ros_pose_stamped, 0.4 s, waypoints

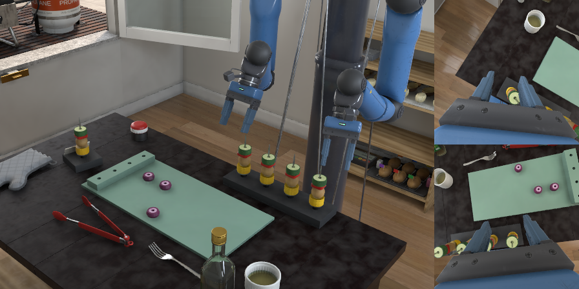R 400 -146 236, 46 -8 -89, -17 -99 0, 70. L 430 182 219, 46 8 -88, 17 -99 0, 53. Base. Camera 1734 533 993, -77 -42 -48, -49 87 2
right_pose: {position: {x: 0.4002, y: -0.1455, z: 0.2355}, orientation: {x: 0.967, y: -0.083, z: 0.239, w: 0.019}}
right_gripper: {position: 0.0699}
left_pose: {position: {x: 0.4296, y: 0.1818, z: 0.2195}, orientation: {x: -0.967, y: -0.083, z: -0.241, w: 0.020}}
left_gripper: {position: 0.0529}
base: {forward: 0.0000, left: 0.0000, turn_left: 0.000}

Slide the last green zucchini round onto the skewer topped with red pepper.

right_pose: {position: {x: 0.4048, y: -0.1558, z: 0.2311}, orientation: {x: 0.967, y: -0.083, z: 0.240, w: 0.021}}
left_pose: {position: {x: 0.4297, y: 0.1819, z: 0.2194}, orientation: {x: -0.967, y: -0.083, z: -0.241, w: 0.020}}
base: {forward: -0.0001, left: 0.0000, turn_left: 0.000}
